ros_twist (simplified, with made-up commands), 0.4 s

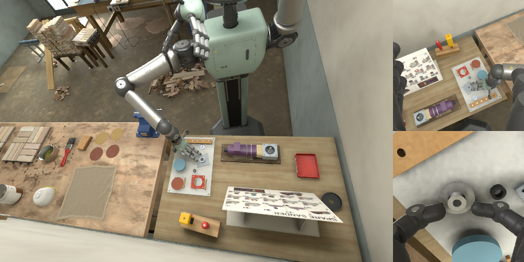R 408 -366 19, 2 3 -100, 54 84 4, 27, tips 0 -23 129, 23 101 131, 0 22 131, -23 103 129. L 389 -188 707, 69 -38 -61, -58 -80 -15, 126, tips 0 76 145, 23 -74 147, 0 -74 147, -23 -74 147. Base. Camera 901 -93 1087, -50 -15 -85, 5 98 -21

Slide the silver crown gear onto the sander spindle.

right_twist: {linear: {x: 0.000, y: 0.000, z: -0.017}, angular: {x: 0.00, y: 0.00, z: 0.00}}
right_gripper: {position: 0.027}
right_thumb: {thumb_x: 0.000, thumb_y: 0.000, thumb_z: 0.000}
right_index: {index_x: 0.000, index_y: 0.000, index_z: 0.000}
right_middle: {middle_x: 0.000, middle_y: 0.000, middle_z: 0.000}
right_ring: {ring_x: 0.000, ring_y: 0.000, ring_z: 0.000}
left_twist: {linear: {x: 0.000, y: 0.000, z: 0.000}, angular: {x: 0.00, y: 0.00, z: 0.00}}
left_gripper: {position: 0.126}
left_thumb: {thumb_x: 0.000, thumb_y: 0.000, thumb_z: 0.000}
left_index: {index_x: 0.000, index_y: 0.000, index_z: 0.000}
left_middle: {middle_x: 0.000, middle_y: 0.000, middle_z: 0.000}
left_ring: {ring_x: 0.000, ring_y: 0.000, ring_z: 0.000}
cmd_vel: {linear: {x: 0.000, y: 0.000}, angular: {z: 0.000}}
